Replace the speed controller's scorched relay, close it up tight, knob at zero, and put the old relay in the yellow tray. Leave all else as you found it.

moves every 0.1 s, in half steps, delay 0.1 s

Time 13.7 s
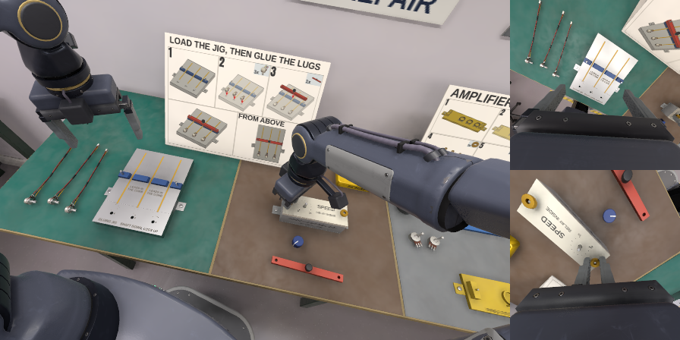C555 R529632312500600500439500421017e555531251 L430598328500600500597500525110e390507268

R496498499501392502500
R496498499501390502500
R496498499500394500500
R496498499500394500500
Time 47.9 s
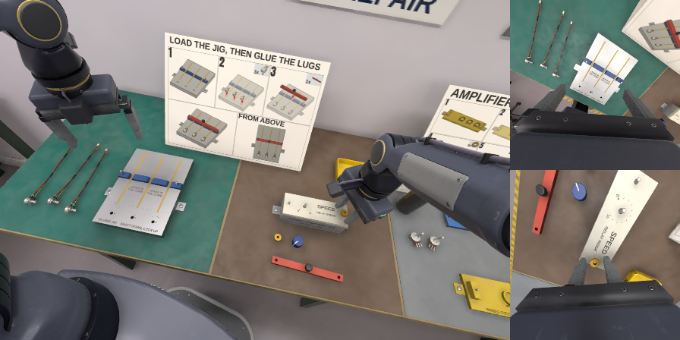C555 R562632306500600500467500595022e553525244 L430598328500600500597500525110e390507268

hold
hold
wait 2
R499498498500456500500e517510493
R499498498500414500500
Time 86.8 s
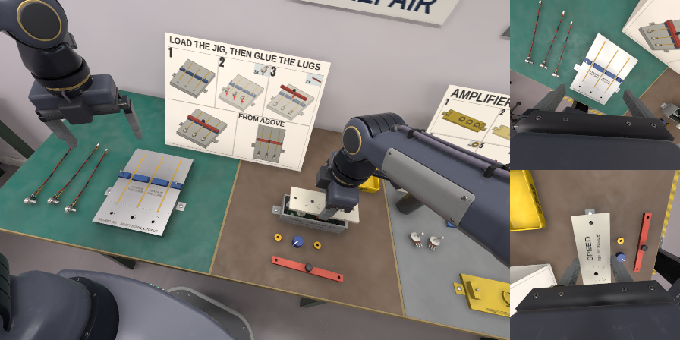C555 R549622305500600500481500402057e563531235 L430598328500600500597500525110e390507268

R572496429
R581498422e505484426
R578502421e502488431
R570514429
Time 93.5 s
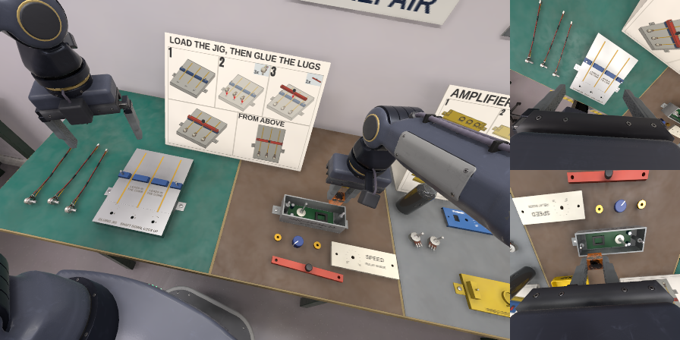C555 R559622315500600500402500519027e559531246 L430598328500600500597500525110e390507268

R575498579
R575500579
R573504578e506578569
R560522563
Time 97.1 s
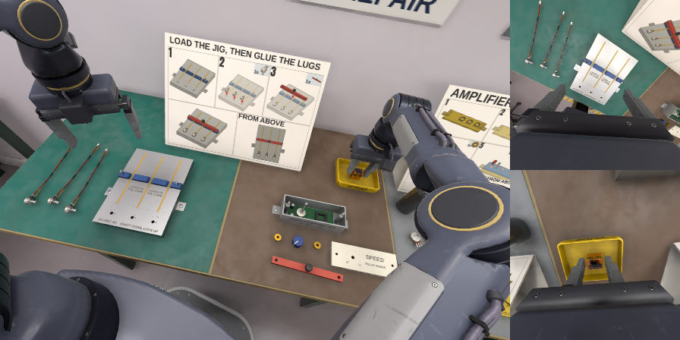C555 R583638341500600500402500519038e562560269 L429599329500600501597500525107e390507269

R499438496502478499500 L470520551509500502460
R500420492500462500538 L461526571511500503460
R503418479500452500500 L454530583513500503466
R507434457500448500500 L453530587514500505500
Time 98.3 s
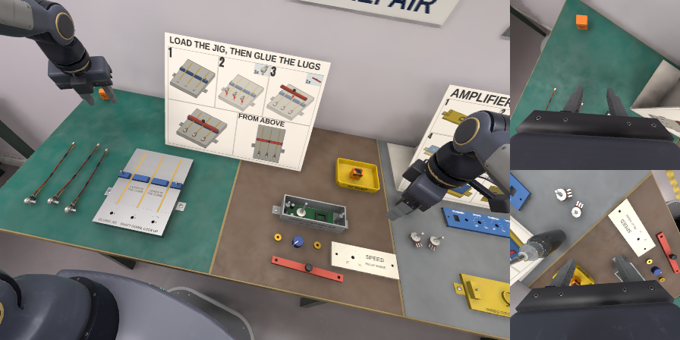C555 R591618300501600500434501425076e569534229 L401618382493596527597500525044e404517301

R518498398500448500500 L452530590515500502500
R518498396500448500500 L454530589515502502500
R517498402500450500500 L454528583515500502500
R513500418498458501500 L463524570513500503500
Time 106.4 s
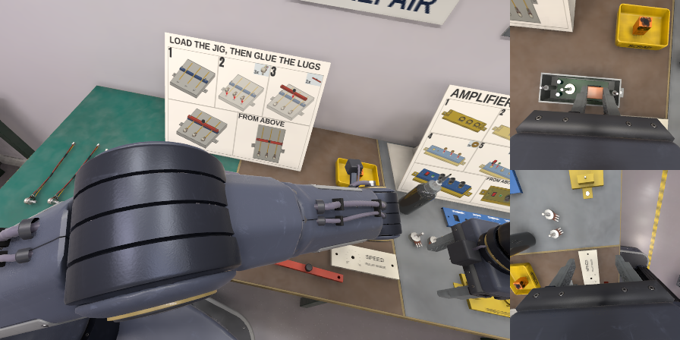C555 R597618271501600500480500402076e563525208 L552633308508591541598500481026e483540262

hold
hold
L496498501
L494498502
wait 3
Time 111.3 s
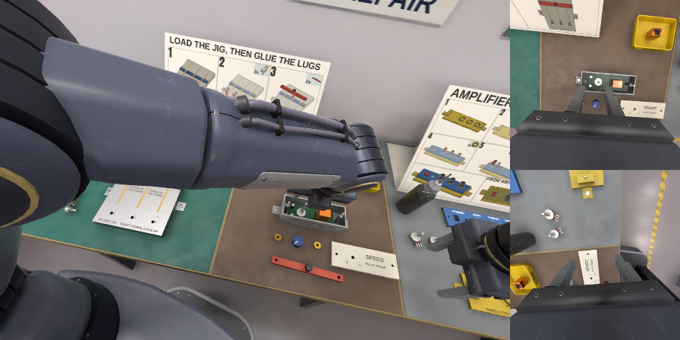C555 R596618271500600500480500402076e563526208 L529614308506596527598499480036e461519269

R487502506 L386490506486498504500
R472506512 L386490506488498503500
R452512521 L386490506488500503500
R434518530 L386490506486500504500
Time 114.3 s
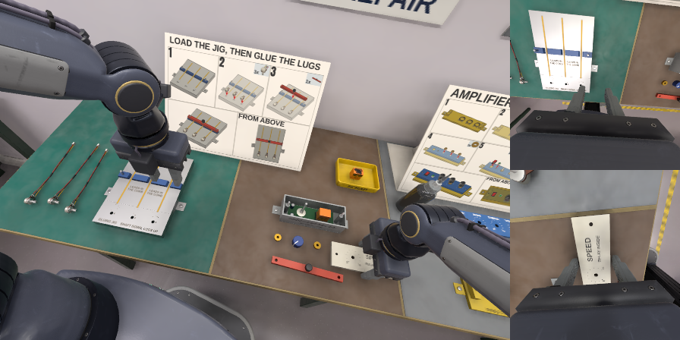C555 R575645281500600500481500402057e571536222 L460608312500600500598500480036e408505274

R498498499500500500490
R498498501500500500490
R498498501500500500490
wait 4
R498482499
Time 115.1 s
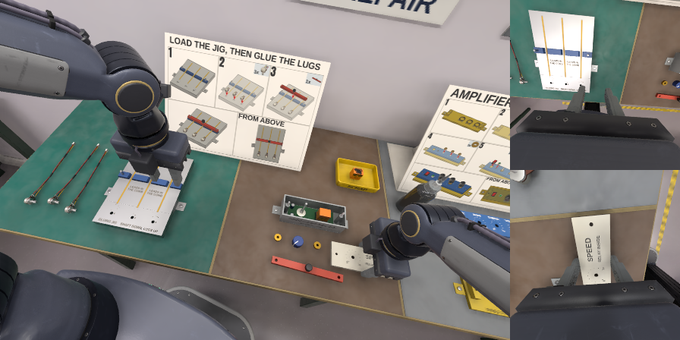C555 R575645281500600500481500402057e571536222 L460608312500600500598500480036e408505274

R498462499
R498434499
R496410501
R481412515
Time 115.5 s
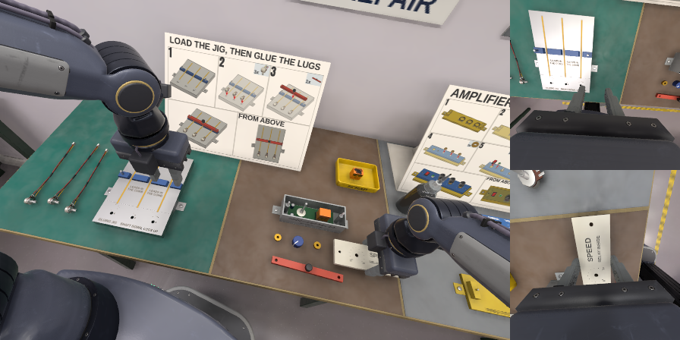C555 R575635282500600500481500402057e566529218 L460608312500600500598500480036e408505274

R463430533
R440458555
R426482570
R419496576e507520566
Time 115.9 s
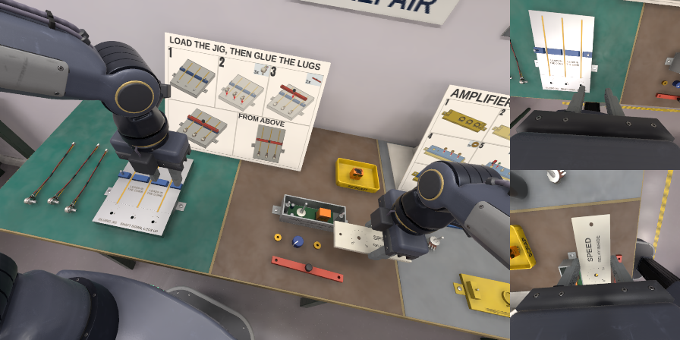C555 R568623288500600500481500402057e563526220 L460608311500600500598500480036e408505274

R417498576e504524569
R427500567
R435504557
R461512533
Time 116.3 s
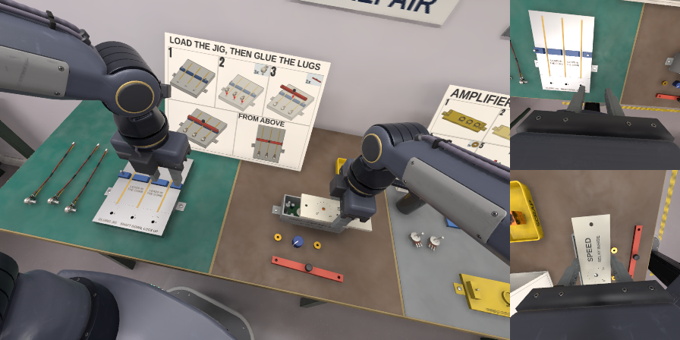C555 R549623306500600499481499402057e563531238 L460608312500600500598500480036e408505274

R481520515
R493514504
hold
hold
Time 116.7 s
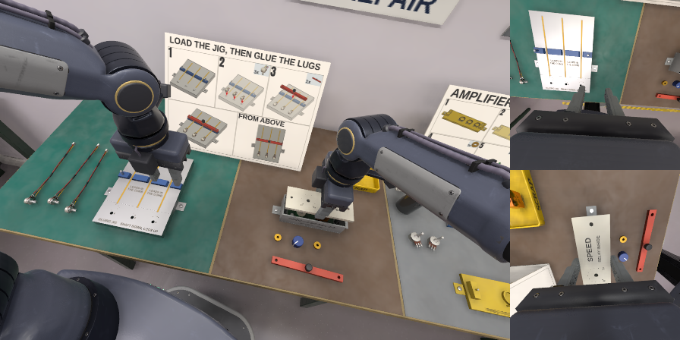C555 R546626309500600500481500402057e563533241 L460608312500600500598500480036e408505274

R499498498
hold
R499502498
R499504498
R499508498
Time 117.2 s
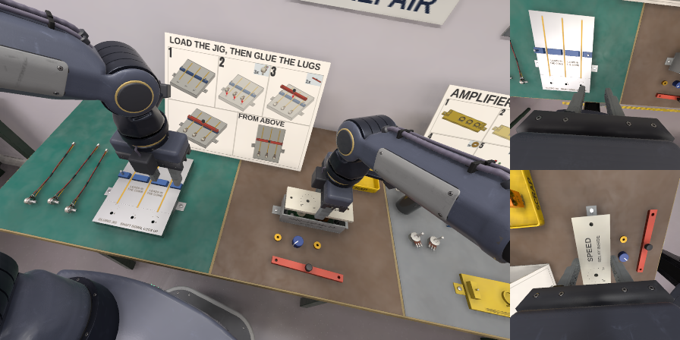C555 R546627309500600500481500402057e563533241 L460608312500600500598500480036e408505274

R499508498
R498508499
R498508499500502500500
R498510499
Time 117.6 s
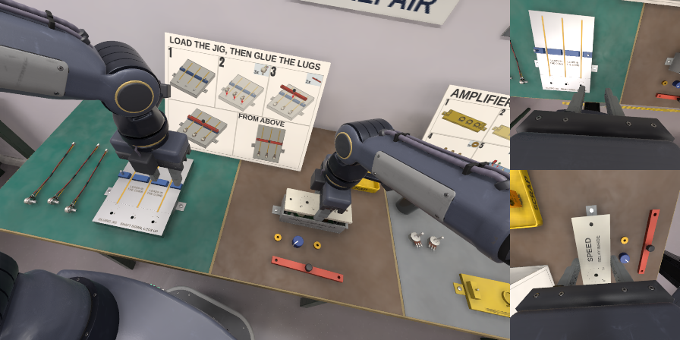C555 R546629309500600500481500402057e563534242 L460608312500600500598500480036e408505274

R499510498
R499508498
R500508500
R498508501
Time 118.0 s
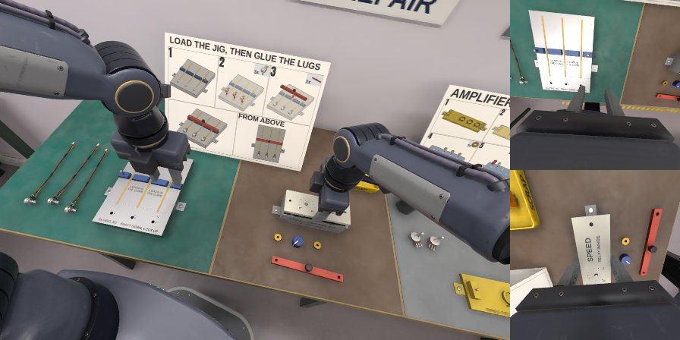C555 R546631309500600500480500402057e564535243 L460608312500600500598500480036e408505274

R498508499
R498508499
R499510498
R499510498
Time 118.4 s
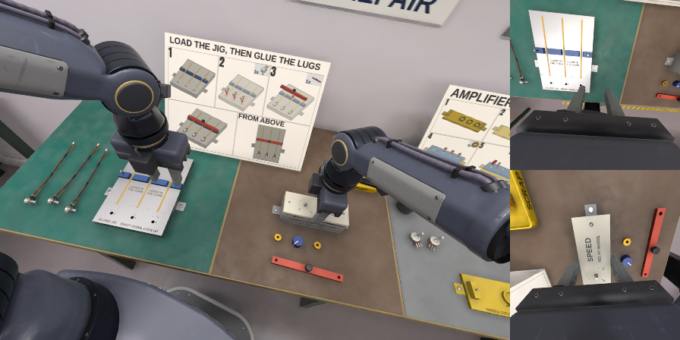C555 R546633309500600500480500402057e564535243 L460608312500600500598500480036e408505274

R499508498
hold
hold
R498502499500500500519
hold
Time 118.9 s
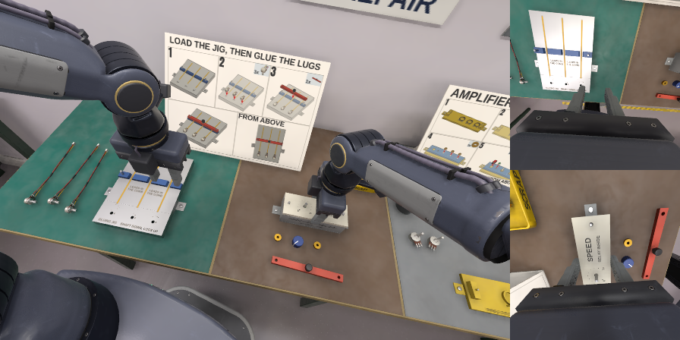C555 R546634309500600500480500402057e564536244 L460608312500600500598500480036e408505274

hold
hold
hold
hold
R499490498
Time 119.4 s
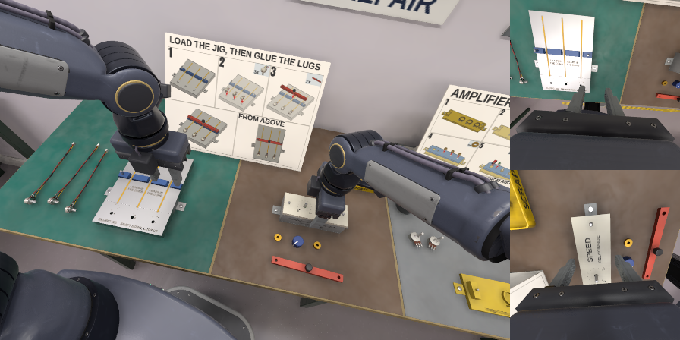C555 R546635309500600500480500402076e564536244 L460608312500600500598500480036e408505274

R499476498500496500500
R499462490500488500460
R499454473500478500460
R501462448500470500460
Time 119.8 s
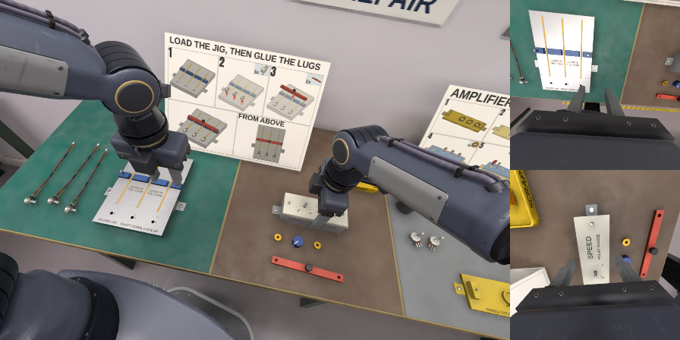C555 R546629308500600500486500401076e563532240 L460608312500600500598500480036e408505274

R503484420500466500500e502472431
R505512418500464500500e506484438
R502538437500464500467
R500548463500470500500
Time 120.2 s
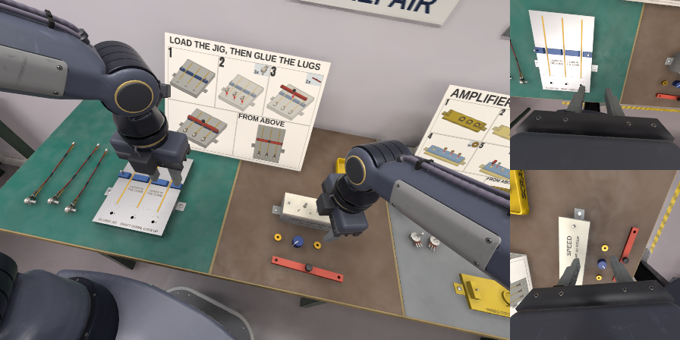C555 R547628293500600500512500401043e564529228 L460608311500600500598500480036e408505274

R499544482500480500500
R498528494500490500500
R498510499500496500500
hold
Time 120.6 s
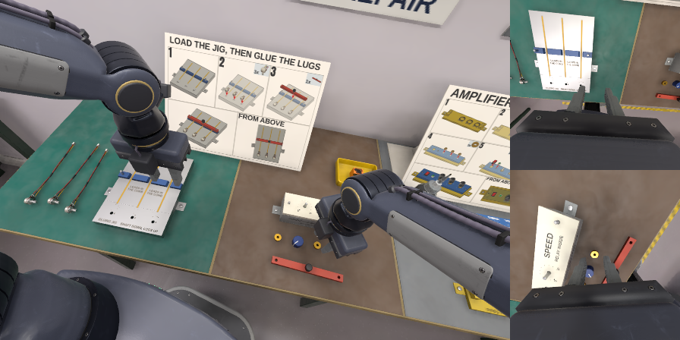C555 R547636290500600500525500403032e566531229 L460608312500600500598500480036e408505274

R499498498
hold
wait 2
R498506499
R498516499
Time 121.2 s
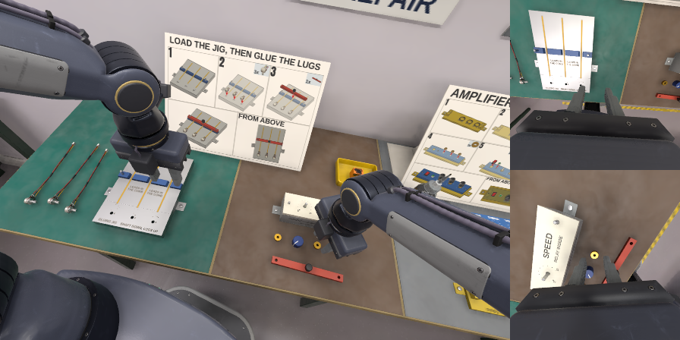C555 R547636289500600500525500403032e567532229 L460608312500600500598500480036e408505274

R500528500
R500536500
R500532500
R499522498
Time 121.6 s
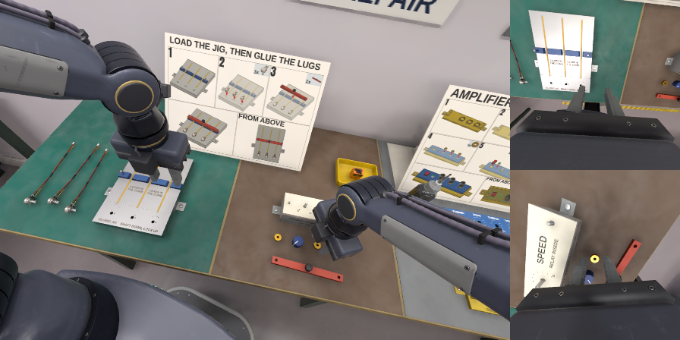C555 R547643290500600500525500403032e569535233 L460608312500600500598500480036e408505274

hold
R498502499
hold
R499498498500500500468
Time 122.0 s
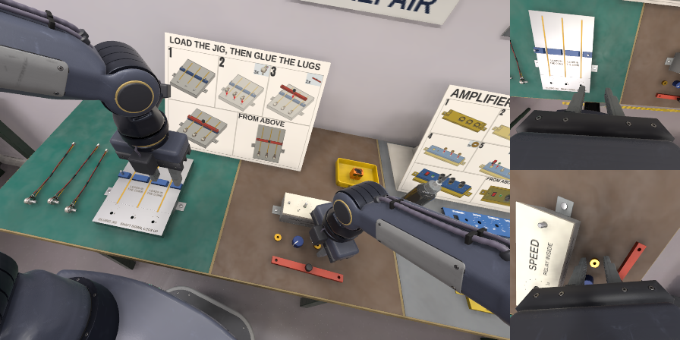C555 R547645290500600500525500403032e569536233 L460608312500600500598500480036e408505274

R499498498
hold
hold
hold
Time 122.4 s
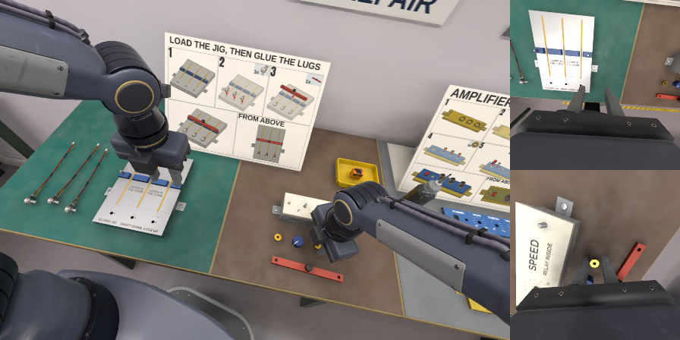C555 R547645290500600500525500403017e569536233 L460608312500600500598500480036e408505274

hold
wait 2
R498486499
R498470501
R500446500
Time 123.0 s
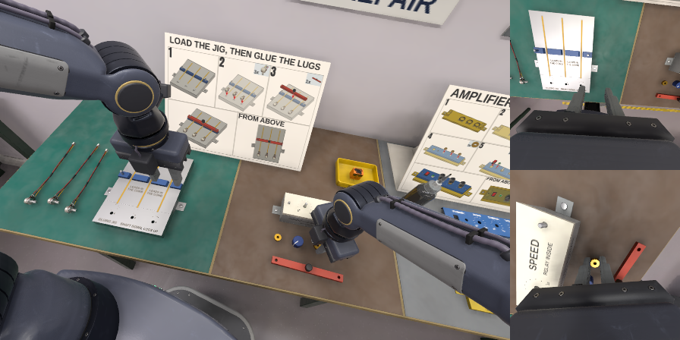C555 R547643290500600500525500403016e568534232 L460608312500600500598500480036e408505274

R502426501
R511426511e486476473
R524434527e495492489
R544458548e509514512
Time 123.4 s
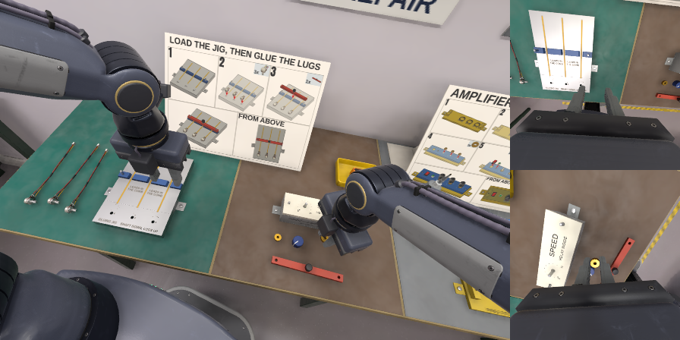C555 R549629292500600500525500403016e565529227 L460608311500600500598500480036e408505274

R555482560
R555498558
R543504544
R525512524
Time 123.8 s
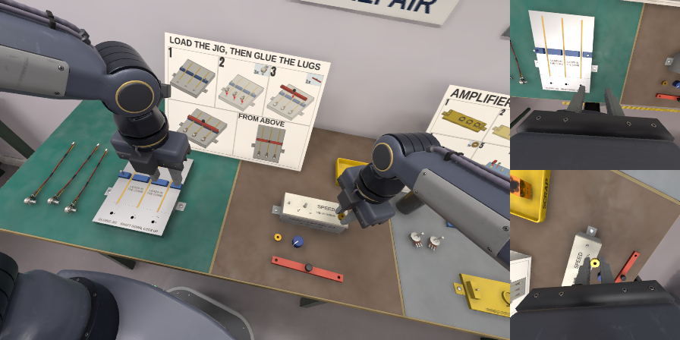C555 R560626303499600500525500403016e568535233 L460608312500600500598500480036e408505274

R511518510
R501512504
R498504501
hold
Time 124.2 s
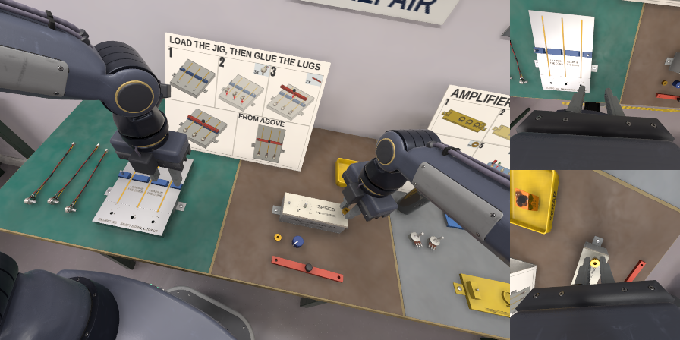C555 R562628306500600500525500403016e569537235 L460608312500600500598500480036e408505274

hold
hold
R498500499
R498504499
R498506499
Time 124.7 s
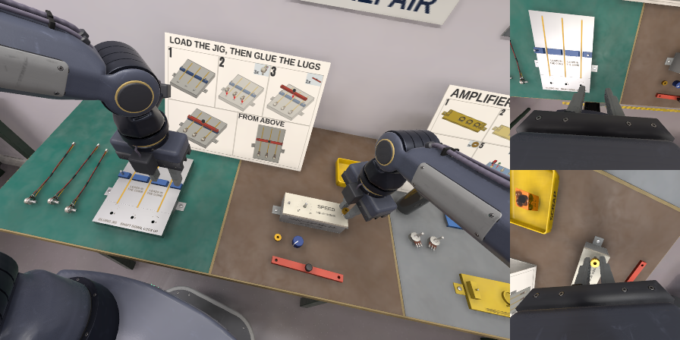C555 R562629306500600500525500403016e569537235 L460608312500600500598500480036e408505274

R499508498
R499508498
R498508499
R498504499
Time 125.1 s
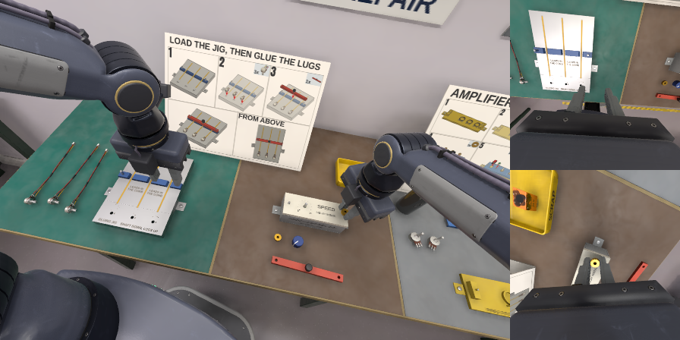C555 R562631306500600500525500403016e570538235 L460608312500600500598500480036e408505274

hold
hold
R498504499500542500500
R498504499500584500500
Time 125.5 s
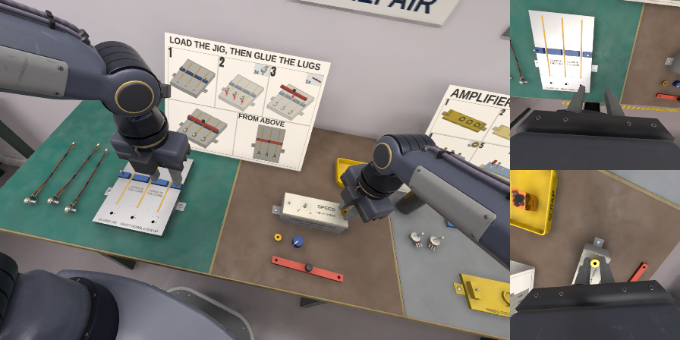C555 R562631306500600500514500401016e569537236 L460608311500600500598500480036e408505274

R498504499500604500500e485486512
R498504499500604500500
R496504499500604500500
R496504499500604500500
